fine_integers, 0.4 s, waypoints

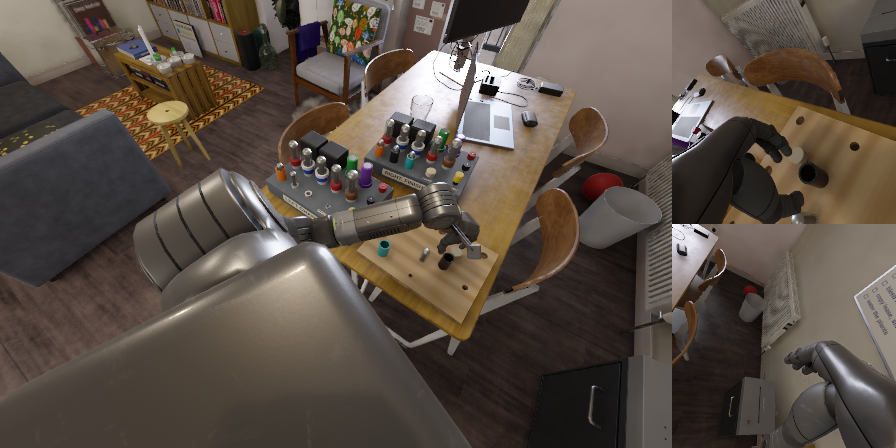R 555 -230 1335, 0 0 -100, 100 0 0, 96, tips 15 -12 123, 21 106 124, 4 106 125, -13 107 122, -28 104 102. L 470 201 856, -1 0 -100, -99 17 1, 43, tips 15 -18 124, 24 -75 125, 6 -76 125, -10 -40 66, -21 -39 59. Base. Head 58 54. Camera 33 61 1452, 31 49 -81, 85 -53 0
55471,-22967,133478,22218,22198,-20,9600,1494,-1202,12307,2111,10564,12424,395,10632,12533,-1255,10667,12163,-2815,10435,10223,46956,20092,85633,20220,-24003,-68,4266,1512,-1796,12431,2386,-7548,12528,621,-7575,12503,-987,-4020,6617,-2128,-3917,5933,0,0,0,10080,9498

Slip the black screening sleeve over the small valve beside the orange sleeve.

55435,-22951,133492,22230,22214,-22,9600,1492,-1200,12307,2112,10562,12425,393,10631,12533,-1256,10666,12164,-2816,10434,10224,47479,19072,83253,20154,-24053,44,4268,1543,-1786,12453,2406,-7564,12493,618,-7596,12571,-991,-4022,6633,-2089,-3918,5865,5,-4,-1,10077,9495
